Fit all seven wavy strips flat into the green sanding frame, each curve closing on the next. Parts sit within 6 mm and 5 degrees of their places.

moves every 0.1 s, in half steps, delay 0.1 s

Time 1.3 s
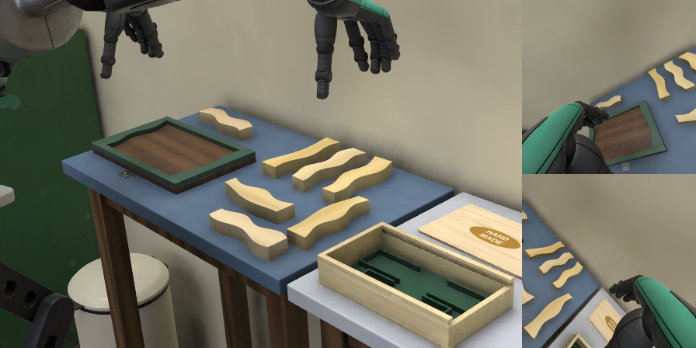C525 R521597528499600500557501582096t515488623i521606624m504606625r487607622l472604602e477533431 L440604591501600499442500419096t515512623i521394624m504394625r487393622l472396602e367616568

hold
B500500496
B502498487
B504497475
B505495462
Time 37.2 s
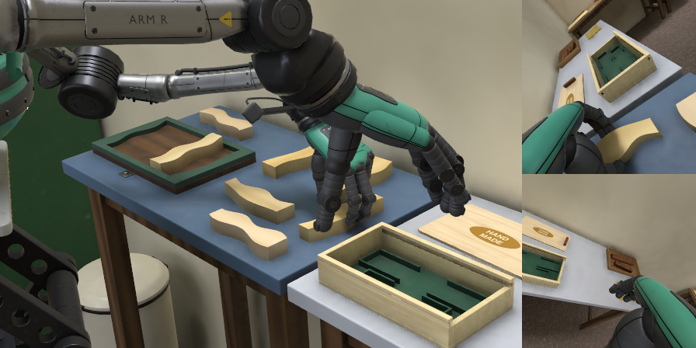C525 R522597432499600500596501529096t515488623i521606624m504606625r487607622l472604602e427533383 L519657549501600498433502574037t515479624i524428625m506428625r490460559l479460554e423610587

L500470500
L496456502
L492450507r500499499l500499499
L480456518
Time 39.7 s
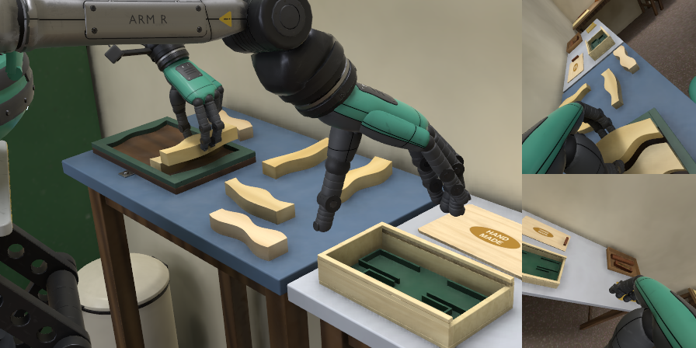C525 R522597432499600500596501529096t515488623i521606624m504606625r487607622l472604602e427533383 L461647608503600500431502572036t515479624i523428625m506428625r490458556l478458551e363591619

L500512500499500502500
L501514503498498503500
L497512505
L491506511499500502500
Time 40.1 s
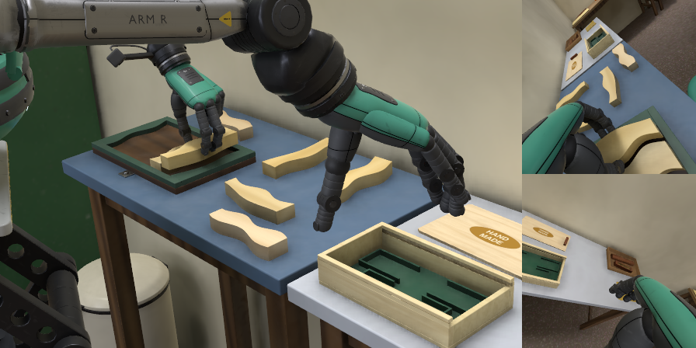C525 R522597432499600500596501529096t515488623i521606624m504606625r487607622l472604602e427533383 L461649608501600499430502571036t515479624i523428625m506428625r490458556l478458551e364592618

L486500515
L484498519
L484500516
L489500512
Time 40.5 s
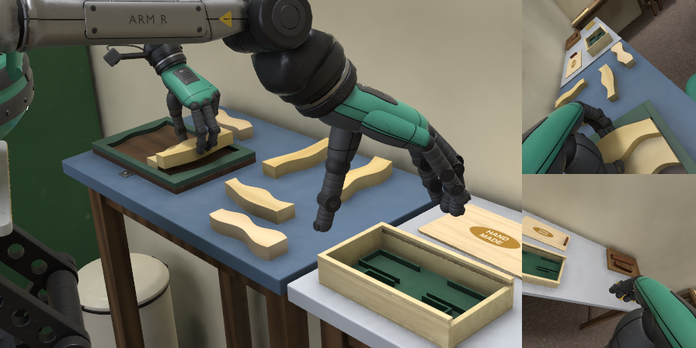C525 R522597432499600500596501529096t515488623i521606624m504606625r487607622l472604602e427533383 L458650612501600498430502571036t515479624i523428625m506428625r490458556l478458551e362591618

L493500508
L501496498501500498500
L509494489502500497500
L516492481506500494500
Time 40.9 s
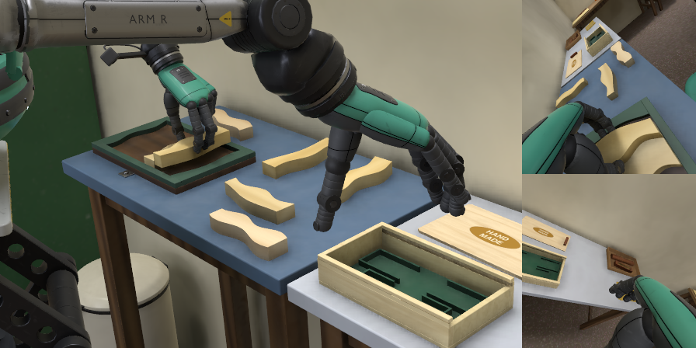C525 R522597432499600500596501529096t515488623i521606624m504606625r487607622l472604602e427533383 L458650612502600499430502572036t515479624i523428625m506428625r490458556l478458551e361591618

L517492480507500492500
L512494484506500494500
L506498490502500497500
hold
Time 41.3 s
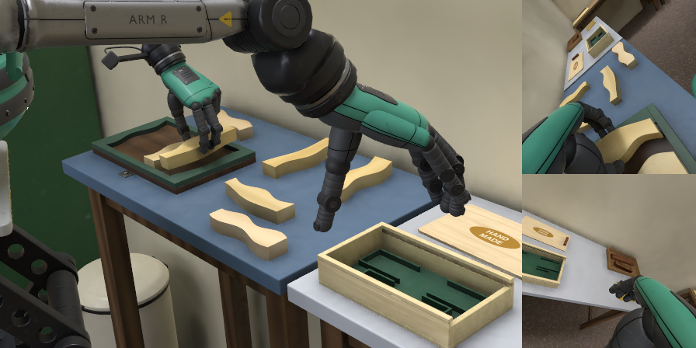C525 R522597432499600500596501529096t515488623i521606624m504606625r487607622l472604602e427533383 L460649608506600503430502572036t515479624i523428625m506428625r490458556l478458551e361591618

hold
hold
L502502501
L502506501501500498500
L500512500
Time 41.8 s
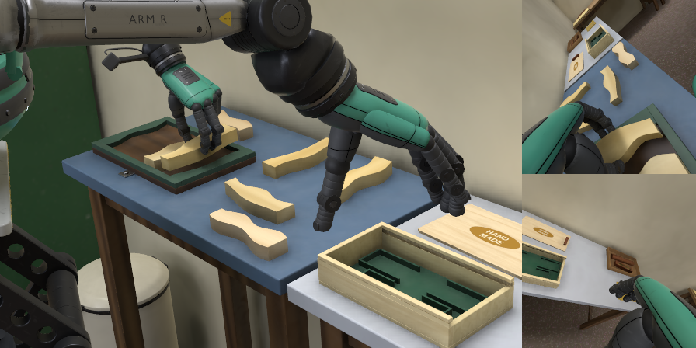C525 R522597432499600500596501529096t515488623i521606624m504606625r487607622l472604602e427533383 L461649608506600503430502572036t515479624i523428625m506428625r490458556l478458551e361592618

L498514499
L497514498
L497512498499500502500
L498510499494500503500
